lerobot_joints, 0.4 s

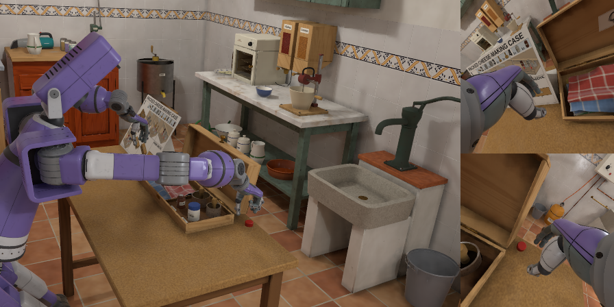R joints 122 33 -113 63 87 -38 37, 705 -198 89, -1 11 -99, 100 4 -1, 52, tips 15 13 124, 24 80 126, 6 81 126, -10 40 66. L joints 120 80 -90 112 59 -72 61, 515 392 173, 0 0 -100, -92 -40 0, 36, tips 15 -21 124, 21 -72 126, 4 -72 126, -12 -73 121. Torso joints 413. Base. Camera -151 -1452 877, 49 80 -35, 86 -50 8
{"right_j1.pos": 121.5, "right_j2.pos": 33.2, "right_j3.pos": -113.4, "right_j4.pos": 63.3, "right_j5.pos": 86.7, "right_j6.pos": -37.8, "right_j7.pos": 37.3, "right_grip.pos": 54, "right_thumb_x.pos": 14.6, "right_thumb_y.pos": 13.4, "right_thumb_z.pos": 124.5, "right_index_x.pos": 23.7, "right_index_y.pos": 80.2, "right_index_z.pos": 125.5, "right_middle_x.pos": 6.3, "right_middle_y.pos": 80.6, "right_middle_z.pos": 125.7, "right_ring_x.pos": -10.0, "right_ring_y.pos": 40.3, "right_ring_z.pos": 65.6, "left_j1.pos": 119.5, "left_j2.pos": 79.6, "left_j3.pos": -89.8, "left_j4.pos": 112.1, "left_j5.pos": 59.2, "left_j6.pos": -71.8, "left_j7.pos": 61.0, "left_grip.pos": 38, "left_thumb_x.pos": 15.2, "left_thumb_y.pos": -21.3, "left_thumb_z.pos": 124.3, "left_index_x.pos": 20.8, "left_index_y.pos": -72.3, "left_index_z.pos": 125.6, "left_middle_x.pos": 4.2, "left_middle_y.pos": -72.5, "left_middle_z.pos": 125.6, "left_ring_x.pos": -12.2, "left_ring_y.pos": -72.7, "left_ring_z.pos": 121.3, "t1.pos": 412.5, "forward.pos": 0.0, "left.pos": 0.0, "turn_left.pos": 0.0}

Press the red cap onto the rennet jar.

{"right_j1.pos": 113.1, "right_j2.pos": 20.9, "right_j3.pos": -108.6, "right_j4.pos": 41.6, "right_j5.pos": 91.8, "right_j6.pos": -36.7, "right_j7.pos": 28.5, "right_grip.pos": 54, "right_thumb_x.pos": 14.6, "right_thumb_y.pos": 13.5, "right_thumb_z.pos": 124.5, "right_index_x.pos": 23.8, "right_index_y.pos": 80.1, "right_index_z.pos": 125.6, "right_middle_x.pos": 6.3, "right_middle_y.pos": 80.5, "right_middle_z.pos": 125.7, "right_ring_x.pos": -10.0, "right_ring_y.pos": 40.3, "right_ring_z.pos": 65.7, "left_j1.pos": 119.5, "left_j2.pos": 79.6, "left_j3.pos": -89.8, "left_j4.pos": 112.1, "left_j5.pos": 59.2, "left_j6.pos": -71.8, "left_j7.pos": 60.9, "left_grip.pos": 37, "left_thumb_x.pos": 15.1, "left_thumb_y.pos": -21.0, "left_thumb_z.pos": 124.3, "left_index_x.pos": 21.3, "left_index_y.pos": -72.1, "left_index_z.pos": 125.5, "left_middle_x.pos": 4.2, "left_middle_y.pos": -72.5, "left_middle_z.pos": 125.6, "left_ring_x.pos": -12.7, "left_ring_y.pos": -72.0, "left_ring_z.pos": 121.7, "t1.pos": 412.5, "forward.pos": 0.0, "left.pos": 0.0, "turn_left.pos": 0.0}
